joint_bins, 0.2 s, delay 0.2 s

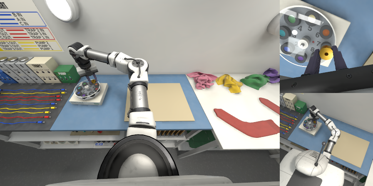R joints 7 97 -88 75 -84 94 -140, 759 315 140, 0 -1 -100, 49 -87 1, 29. Torso joints 633. Base. Head -2 50. Camera 247 -2 600, 64 -2 -76, -3 -100 0

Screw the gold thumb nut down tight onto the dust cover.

121 126 127 123 127 126 127 37 128 128 128 128 128 128
